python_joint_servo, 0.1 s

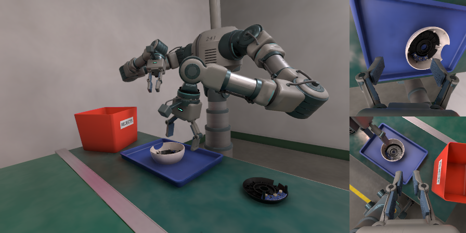R joints 78 31 -72 135 -126 83 54, 402 22 239, 45 45 -77, 71 -70 0, 20. L joints 33 46 -29 112 -114 99 52, 448 249 77, 4 -25 -97, 20 -95 25, 89. Torso joints 322. Camera 768 681 264, -56 -80 -19, -81 58 -6
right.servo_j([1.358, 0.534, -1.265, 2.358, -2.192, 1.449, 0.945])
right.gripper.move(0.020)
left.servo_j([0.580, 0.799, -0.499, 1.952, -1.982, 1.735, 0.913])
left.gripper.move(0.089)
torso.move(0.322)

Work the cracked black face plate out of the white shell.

left.servo_j([0.581, 0.799, -0.498, 1.950, -1.980, 1.736, 0.912])
left.gripper.move(0.050)
